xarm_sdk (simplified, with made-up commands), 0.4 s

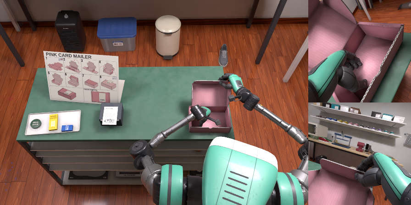R 670 -35 1042, 46 53 -72, 83 5 56, 0, tips 18 44 123, 22 56 126, 5 55 125, -13 53 122, -29 54 110. L 525 39 860, -9 5 -99, -89 44 11, 41, tips 15 -19 124, 21 -75 125, 5 -75 125, -12 -76 121, -27 -78 109. Base. Camera -267 216 2237, 55 6 -83, 8 -100 -2
right.set_servo_cartesian([669.6, -35.4, 1041.6, 141.9, -24.4, 111.4])
right.set_gripper_position(0)
right.move_thumb(17.6, 44.0, 122.8)
right.move_index(21.6, 56.1, 125.7)
right.move_middle(4.6, 54.8, 125.2)
right.move_ring(-12.6, 53.2, 122.4)
right.move_little(-28.5, 53.5, 109.9)
left.set_servo_cartesian([524.6, 38.9, 860.2, 174.0, 0.3, -116.3])
left.set_gripper_position(366)
left.move_thumb(15.1, -18.7, 124.2)
left.move_index(21.2, -75.0, 125.2)
left.move_middle(4.5, -75.0, 124.7)
left.move_ring(-12.3, -75.7, 121.2)
left.move_little(-27.4, -78.1, 109.4)
base.move(0.0, 0.0, 0.0)

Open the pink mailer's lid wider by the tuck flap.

right.set_servo_cartesian([660.7, -35.3, 1050.4, 147.8, -25.8, 108.3])
right.move_thumb(17.6, 42.6, 122.9)
right.move_index(21.5, 56.9, 125.6)
right.move_middle(4.6, 55.8, 125.2)
right.move_ring(-12.6, 54.4, 122.4)
right.move_little(-28.7, 54.7, 109.8)
left.set_servo_cartesian([522.0, 41.0, 846.2, 171.8, 0.6, -116.4])
left.set_gripper_position(407)
left.move_thumb(14.5, -18.7, 124.9)
left.move_index(21.4, -84.3, 126.6)
left.move_middle(4.6, -75.0, 124.7)
left.move_ring(-12.3, -75.5, 121.2)
left.move_little(-27.5, -78.2, 109.4)
base.move(0.1, 0.0, 0.0)
